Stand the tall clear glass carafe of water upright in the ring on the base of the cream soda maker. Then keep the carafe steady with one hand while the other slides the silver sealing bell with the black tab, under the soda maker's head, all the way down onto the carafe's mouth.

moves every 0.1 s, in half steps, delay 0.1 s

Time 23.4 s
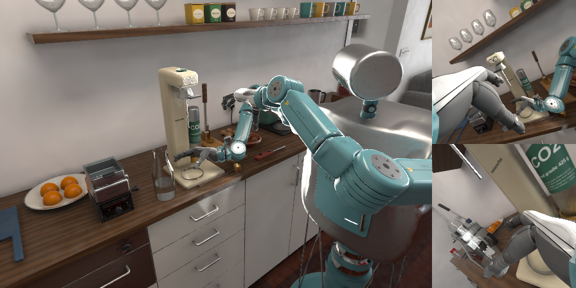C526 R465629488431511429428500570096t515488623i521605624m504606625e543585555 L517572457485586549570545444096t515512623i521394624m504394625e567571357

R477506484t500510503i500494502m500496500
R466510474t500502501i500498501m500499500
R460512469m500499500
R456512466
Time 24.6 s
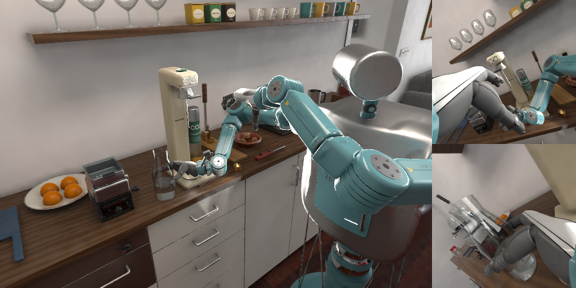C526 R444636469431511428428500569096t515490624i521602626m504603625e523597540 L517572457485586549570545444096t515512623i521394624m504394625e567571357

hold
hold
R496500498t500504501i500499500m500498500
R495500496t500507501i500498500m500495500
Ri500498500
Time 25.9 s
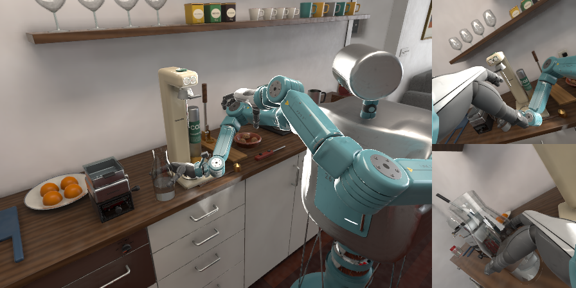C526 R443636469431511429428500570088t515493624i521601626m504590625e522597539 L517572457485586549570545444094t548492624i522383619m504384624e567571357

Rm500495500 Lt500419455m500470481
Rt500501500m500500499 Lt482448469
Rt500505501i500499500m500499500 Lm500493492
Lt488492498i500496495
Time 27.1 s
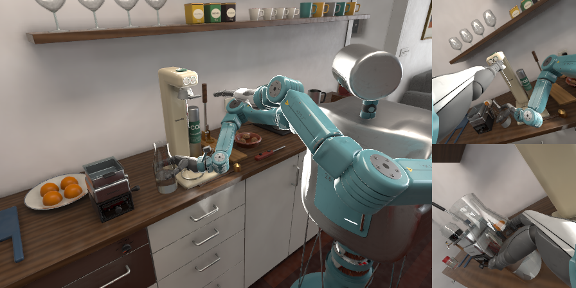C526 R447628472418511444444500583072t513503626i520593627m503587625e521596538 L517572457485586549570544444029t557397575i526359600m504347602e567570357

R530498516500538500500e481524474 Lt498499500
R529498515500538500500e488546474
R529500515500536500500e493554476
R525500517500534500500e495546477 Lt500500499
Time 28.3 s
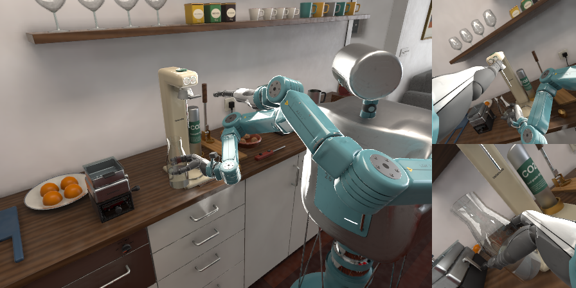C526 R455628479402511482481500598072t514503626i520592627m503588625e517609530 L517572457485586549570544444028t555396574i526359600m504347602e567570357

R512494521 L490498518513500494500e497498509
R516494532e520492530 L488498525516500492500e501494509
R520494537 L486498526519500492500e498492511
R520496542 L485496529521500491500e495498515
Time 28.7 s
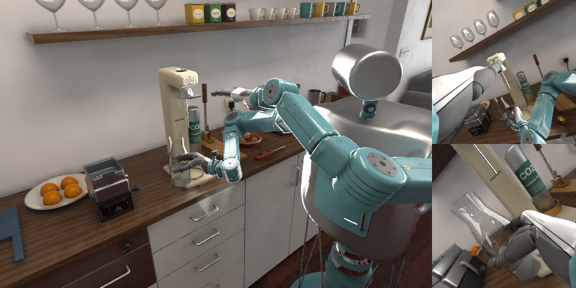C526 R458628485402511481481500598072t514503626i520592627m503588625e521606535 L514571462489580558572547449028t555396574i526359600m504347602e567570360

R521496543 L485498532522500490500e495496518
R522498545 L483500533522500490500e495500518
R521496543 L483498533522500490500e494500520
R522496541 L483498533522500490500e494500523
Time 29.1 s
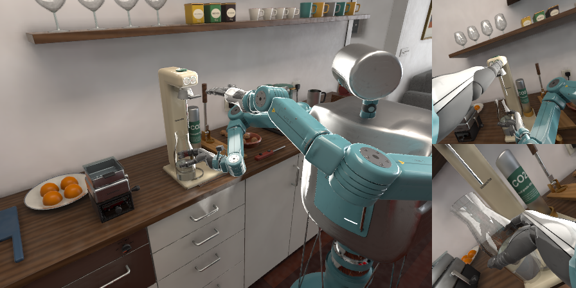C526 R463628495402511481481500598072t514503626i520592627m503588625e526600542 L511570469495571571576549457028t555396574i526359600m504347602e565570364

R520496537 L480498532519500492500e495498525
R515496531 L482500534517500493500e492500532
R510498519t505527500i500487502m501484498 L482502531514500493500e494500530
R505502511 L483504528509500496500e495500529
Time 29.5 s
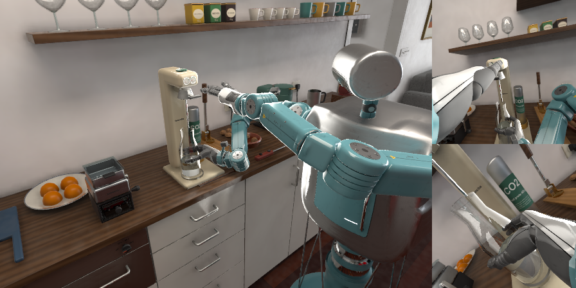C526 R466628501402511481481500598072t514503626i520593627m503588625e530595546 L507570476499562578578549462028t555396574i526359600m504347602e564570370

R502506503 L482504527506500498500e496498531
R500508500 L482504524503500498500e496502531
R502508499 L484502523e496506531
R502506499 L489504519502500499500e498504526
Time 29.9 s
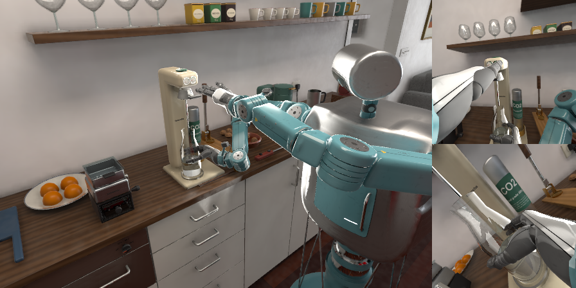C526 R466630502402511481481500598073t515503626i520595627m503587626e529596546 L503571482500559581579549464028t555396574i526359600m504347602e563570377

R502504499 L489504517
hold
hold
hold
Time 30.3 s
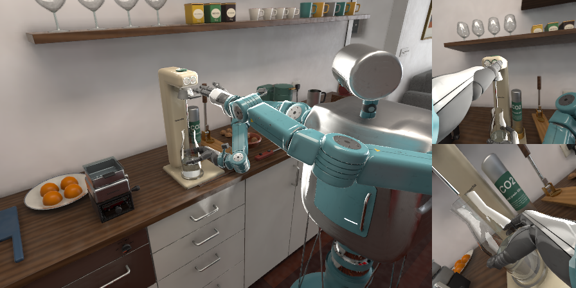C526 R466631502402510482481500598073t515503626i520595627m504587626e529596546 L501572484501559581580549464028t555396574i526359600m504347602e563571380

hold
L500510500
Rt502527500 L500524500e501498494
L502534499497500499500e501494494
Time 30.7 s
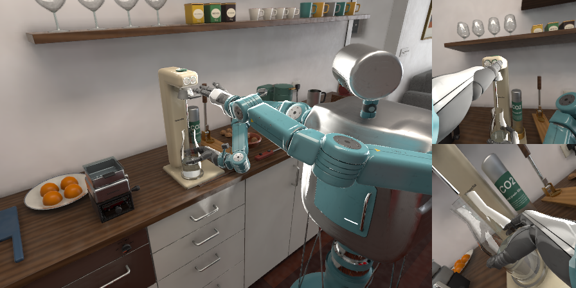C526 R466631502402510482481500598074t516503626i520595627m504587626e529596546 L502574484500559581580549464028t555396574i526359600m504347602e563571379

L502540499496500498500
L502552499496500498500m500501502
L502568499495500496500m496504505
L502580499493500490500m496507510
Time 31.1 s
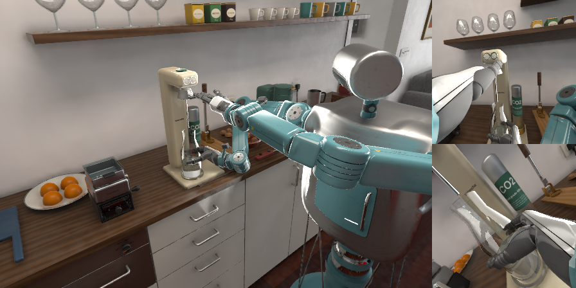C526 R466631502402510482481500598074t515503626i520595627m504587626e529596546 L502582484499560580579550464033t555396574i529356596m512339592e562573378

L502584499492500488500i497503503m494509512
L502584499492500488500i497500500m492510513
L503584501492500488500i495503503m491510514
L503578501494498487500i495500499m490511514
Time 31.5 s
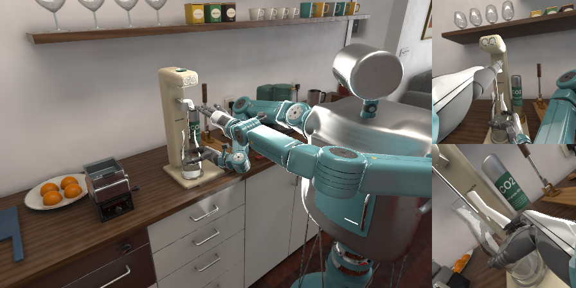C526 R466631502402511482481500598074t515503626i520595627m504587626e529596546 L502594483500562579579548462033t555396574i530356597m513340592e562579377

L503570501494498487500i495500498m489512515
Rt501527500i500485502 L503558501492500488500i495500498m488514517
L503550501i495500497m487514517e498532504
L503544501i495500497m487516518e498530504
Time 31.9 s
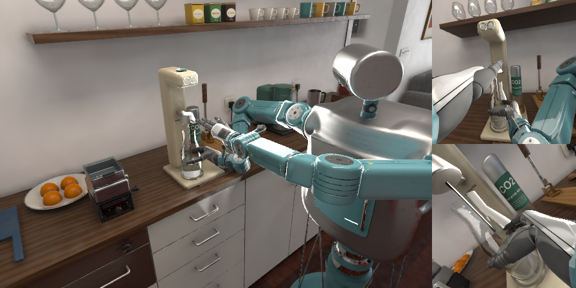C526 R466631502402511482481500598074t515503626i520595627m504587626e529596546 L502604483501563577580546461032t555396574i527357598m510341594e561584377

L503538501i496500497m486516518e499524503
L501530502494500487500i498500498m486515517
Li501501501m485516517
Li503501502m485517518
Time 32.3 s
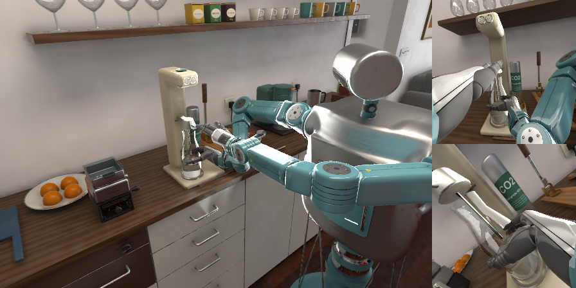C526 R466631502402510482481500598074t515502626i520595627m504587626e529596546 L502608483501564577580546461032t555396574i523357594m509341595e561587377

R498500501 Li503500502m484519519
Li502501503m484520519
L503518501m484521519
Li500500501m484521519
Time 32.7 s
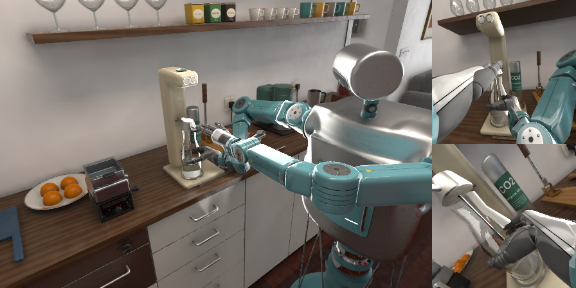C526 R466631502402510482481500598074t515502626i520595627m504587626e529596546 L502608483501564577580546461030t555396574i527357597m506344599e561587377

Li500499499m486522518
Lm487522518
hold
hold
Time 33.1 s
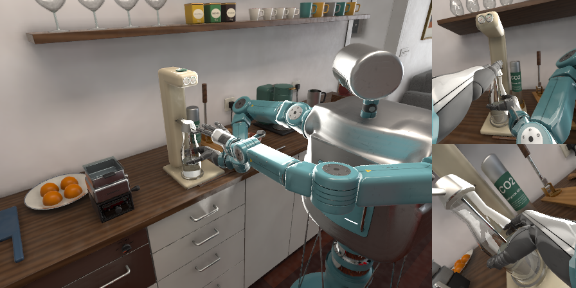C526 R466631502402510482481500598074t515502626i520595627m504587626e529596546 L502608483501564577580546461029t555396574i527357597m502347603e561587377

Lm490520515
L503520501m490519515
L503526501494498487500m491519515
L504532499492498484500e499508506
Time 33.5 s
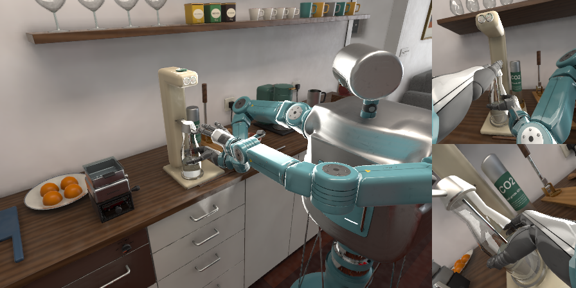C526 R466631502402510482481500598074t515502626i520595627m504587626e529596546 L502609483501564577580545461029t555396574i527357597m503347603e561587378

L506536498490500485500m490518515e499516506
L504536499490500485500m489520517e500516507
Rt500527500i501485502m500485498
Lm486523520
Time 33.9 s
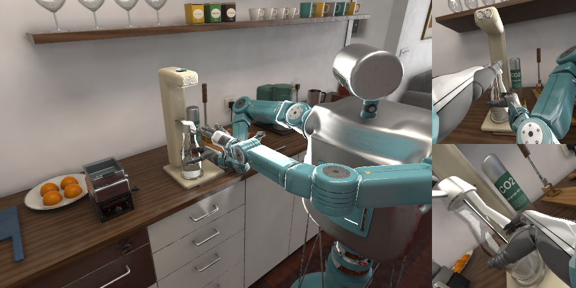C526 R466631502402510482481500598074t515502626i520595627m504587626e529596546 L502610483501566575581544460031t555396574i527357597m507343598e561588377

Lm485524521
Lm485525521
L503522501493500483500m484526522
L503508501
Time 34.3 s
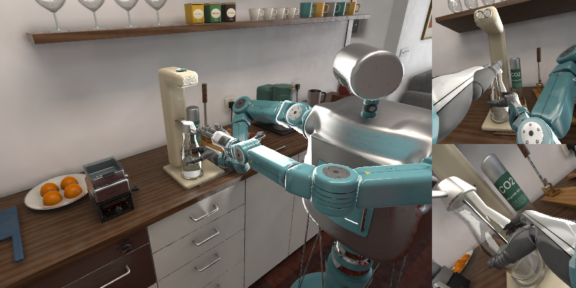C526 R466631502402510481481500598074t515502626i521595627m504587626e529596546 L502610483501566575580544460031t555396574i527357597m507344598e561589377

L506490501m484527522
L506470498m485527521
L512458490491500489500
L527452472489498498500m490522514
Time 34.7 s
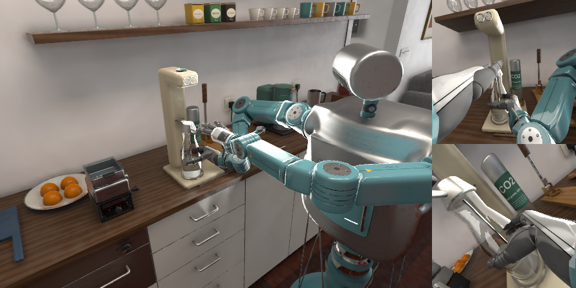C526 R466631502402510481481500598074t515502626i521595627m504587626e529596546 L502604482504568574582540459025t555396574i527357597m496355610e561583377

L539450458486498504500m495516510e516414451
L544452450484500508500m505493497e524412449
L547456445483502511500m510482489
L549458444483502514500m511481487
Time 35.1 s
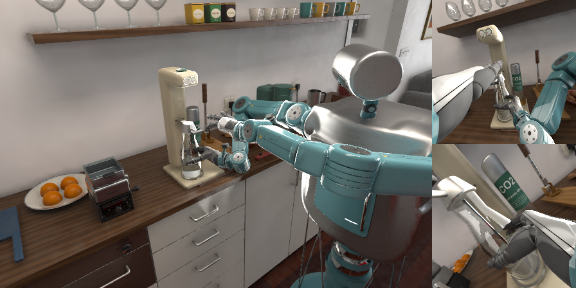C526 R466631502402510481481500598074t515502626i521595627m504587626e529596546 L511594471499576565579541454022t556396574i527357597m495363616e566565365

L549460444483500514500m508488490
L545462449484500513500m506492492
L539468458486502512500m503494493e537456461
L530478469489502509500
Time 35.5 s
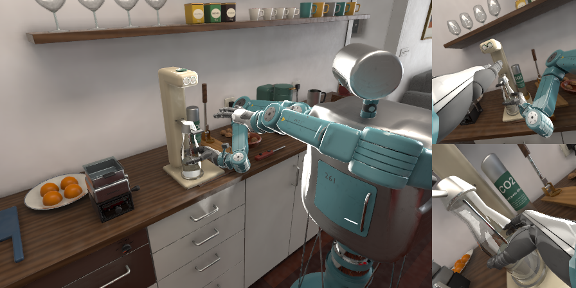C526 R466631502402510481481500598074t515502626i521595627m504587626e529596546 L520586460490582556575543450028t555396574i527357597m504349604e574555355

L518486481493502504500
L509494492
hold
hold
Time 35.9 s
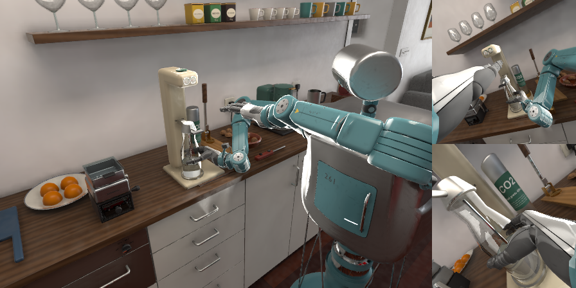C526 R466631502402510481481500598074t515502626i521595627m504587626e529596546 L523584457489584554574543448029t555396574i527357597m504347602e577552353

hold
Rt497490498i500497500m500512500
Rt496482495i499493501m500517499
Rt495478493i499493501m500517499
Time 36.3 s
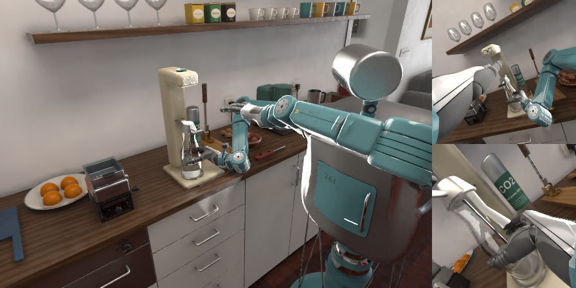C526 R466631502402510482481500598084t513495624i521593627m504595626e529596546 L523584457489584554574543448029t555396574i527357597m504347602e576552353

Rt496481493i500493502m500514499
R499502498t498490496i500493501m500503500 L499500498
Rt500498499i501493501m500499500
Rt501502501i500493501m500496501
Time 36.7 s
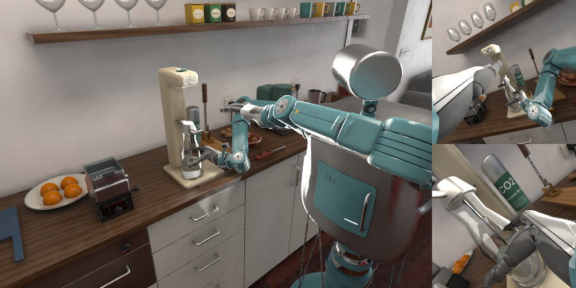C526 R466631502402510482482500598096t509478618i521590628m504606626e529596546 L523584457489584554574543448029t555396574i527357597m504347602e576552353

Ri500498500
Rt500502501i499504499
R501504494t502503501i498508498
Rt505503502i497511498
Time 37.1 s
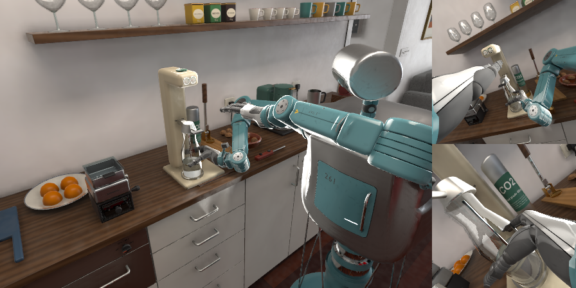C526 R466631502402511482482500598096t511480619i521590628m504603626e529596546 L523584457489584554574543448029t555396574i527357597m504347602e576553353

Ri498512497
Rt501500501
R502502499t497499499i501503499
R504500507t496497499i502497501
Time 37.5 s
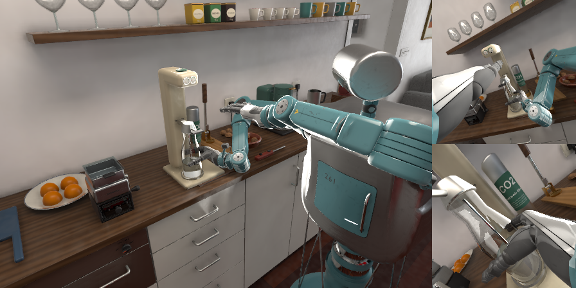C526 R466631502402511481481500598096t514481620i519602625m504603626e529596546 L523584457489584554574543448029t555396574i527357597m504347602e576553353

R509500513t496496498i502500500m500500499
R503500519t497495497i501502499
R495500522t498495497m500501499
R490500521
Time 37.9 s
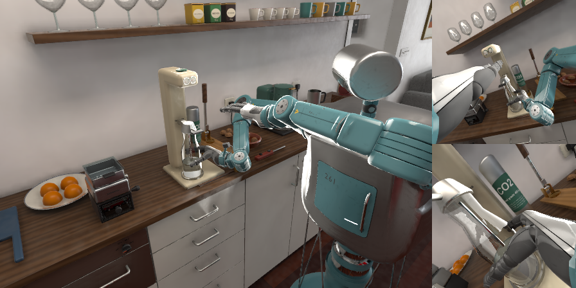C526 R467631505402511481481500598096t509476617i521600626m504601626e531593547 L523584457489584554574543448029t555396574i527357597m504347602e576552353

R485500524t501498499i500498501m501505499
R479502530t503499500i500495502m501510498
R476502533t504501501i500494502m502517497
R477502530t501500500i500503499m502517497
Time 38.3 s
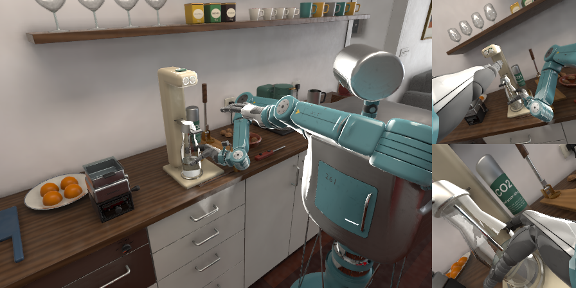C526 R465631509402511482482500598096t511474617i521594628m504596626e532591548 L523584457489584554574543448029t555396574i527357597m504347602e576553353

R483500525t500501500i500509497m501517497
Rt498500500m500517496
R497498509t498500500m499517496
Rm498517496
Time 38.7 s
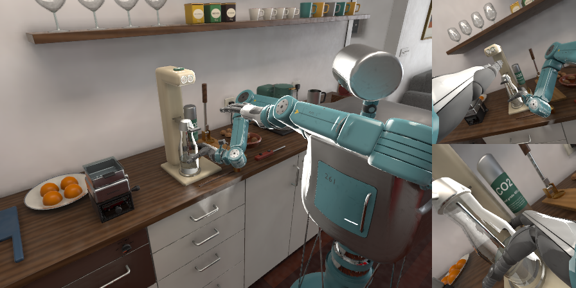C526 R463631511402511481481501598096t511475617i521598627m505603625e533590549 L523584457489584554574543448029t555396574i527357597m504347602e576553353

Rm497516496
R495500511
R490500518m497516496
R487500528500498500500
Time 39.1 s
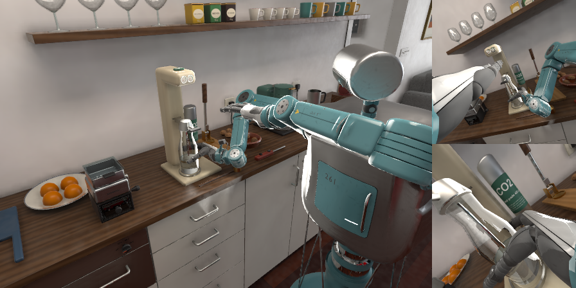C526 R463631511402511481481500598096t510475617i521598626m503602625e533589549 L523584457489584554574543448029t555396574i527357597m504347602e576552353

R480500539m499517496
R476500544501496502500m500517496
R476500544m502517496
R478498543502496499500m503516496
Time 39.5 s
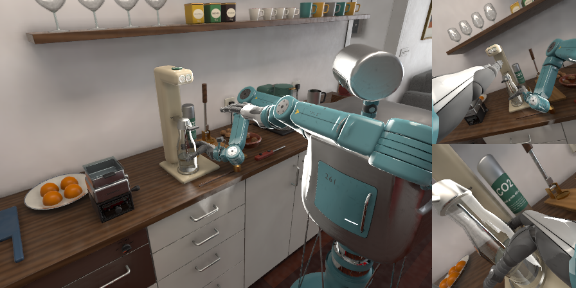C526 R460631517403510479479501598096t510475617i521599626m503603625e536585551 L523584457489584554574543448029t555396574i527357597m504347602e576553353

R479498545m504516496
R479496545501498502500m505515496 L499500503
R479494545502498503500
R479494545504496502500m504514497
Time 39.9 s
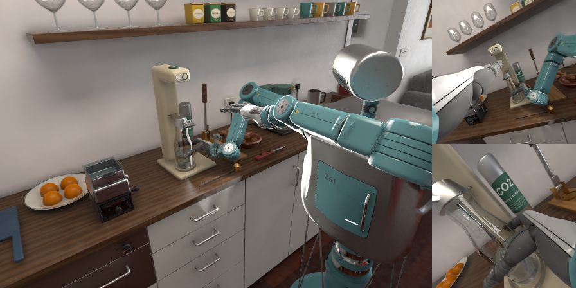C526 R457631524403511477477501597096t510475617i521599626m505604625e539581552 L523584457489584554574543448029t555396574i527357597m504347602e576552353

R478492543
R479492540503498501500m502513497
R482494534m501512498
R487496528501498502500m500511498
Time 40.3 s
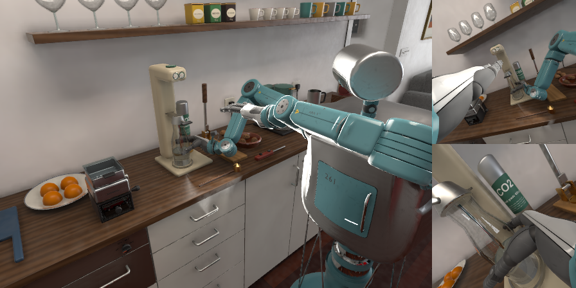C526 R453630530404511475475501597096t510475617i521599626m505605625e540578553 L523584457489584554574543448029t555396574i527357597m504347602e576552353

Rm499510498
Rm498510497
hold
R495498511m499511496
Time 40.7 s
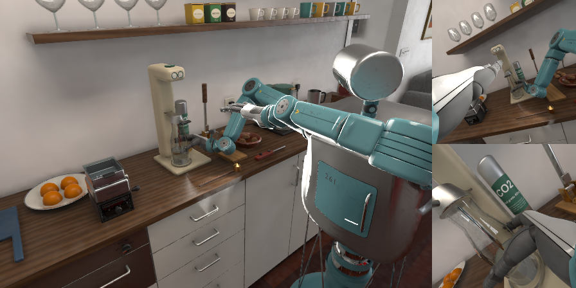C526 R453630532404511475475501597096t510475617i521599626m504603626e541577553 L523584457489584554574543448029t555396574i527357597m504347602e576552353

R497498509503500501500m499513496
R505498504m500513496
R516494502m502514496
R528490506m504512497
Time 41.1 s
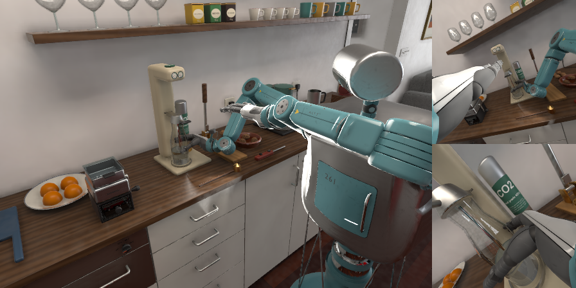C526 R453629532404511475475501597096t510475617i521599626m503607624e541576553 L523584457489584554574543448029t555396574i527357597m504347602e576553353

R535484510m504505500
R544480512502498499500m503495503
R551478512501496497500m500489504
R559472514501494494500m498491502
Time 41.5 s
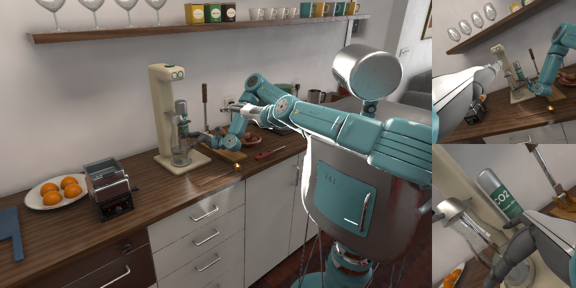C526 R463625534404512474474500596096t510475617i521599626m507609625e547568554 L523584457489584554574543448029t555396574i527357597m504347602e576553353

R565468515502494492500
R568468515503494491500m498498500e558432493
R562470514503494491500
R548478511503494493500m499500500
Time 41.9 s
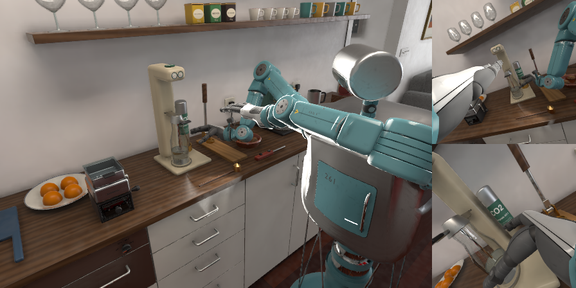C526 R476620537406518470470500595096t510474617i521599626m505604626e558554552 L523584457489584554574543448029t555396574i527357597m504347602e576552353

R530486506502496496500i500505499
R514494503501498497500
hold
hold
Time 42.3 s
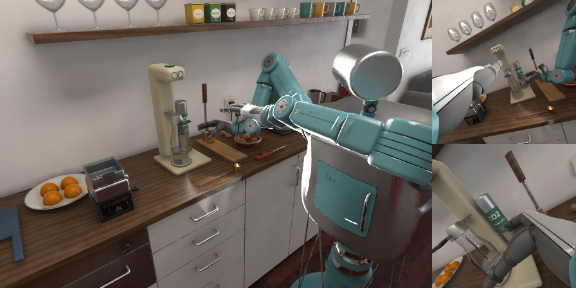C526 R482617538407521468468500595096t510474617i521603625m504604626e562549551 L523584457489584554574543448029t555396574i527357597m504347602e576552353

hold
hold
hold
hold
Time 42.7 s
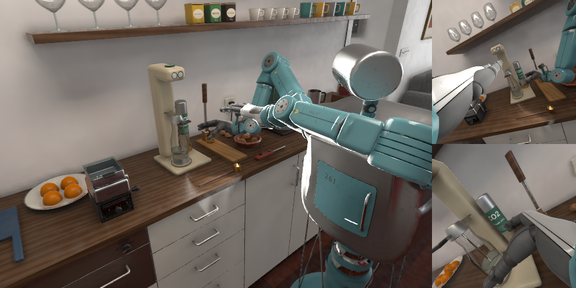C526 R481617538407521468468500595096t510475617i521604625m504604626e562549551 L523584457489584554574543448029t555396574i527357597m504347602e576552353

hold
hold
hold
hold
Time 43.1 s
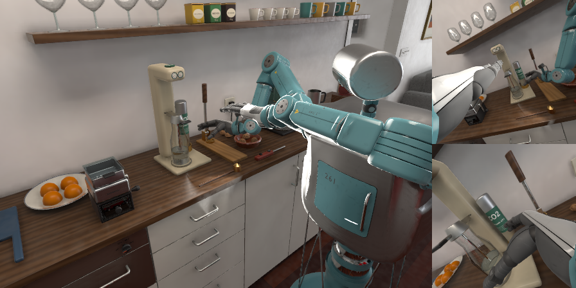C526 R481617538407521468468500595096t510475617i521604625m504604626e562549551 L523584457489584554574543448029t555396574i527357597m504347602e576552353

done
